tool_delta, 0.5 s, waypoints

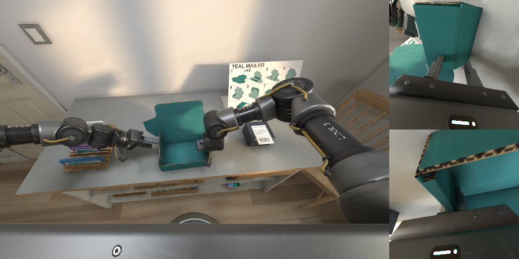R 57 642 381, -5 90 44, -99 1 -14, 9. L -194 563 347, 71 66 25, -70 72 6, 50. Base. Head 0 53. Camera 663, 0 79 61, 100 0 0

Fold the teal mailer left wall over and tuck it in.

R501501504500498500491 L511492543470487511500 B500500500
